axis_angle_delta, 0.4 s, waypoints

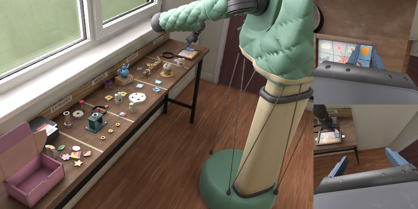R 658 -285 233, 74 34 -59, 56 -79 25, 110. L 832 68 34, 34 22 -91, 56 -83 0, 36. Base. Camera -1008 1116 927, 75 -33 -57, -38 -93 4

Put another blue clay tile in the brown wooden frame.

right position: 0.0 0.0 0.0; rotation: -0.61 -0.79 0.01 0.1
left position: 0.0 0.0 -0.4; rotation: 0.27 -0.83 0.48 0.9; gripper: 3.1
base: 0.0 -0.1 0.0
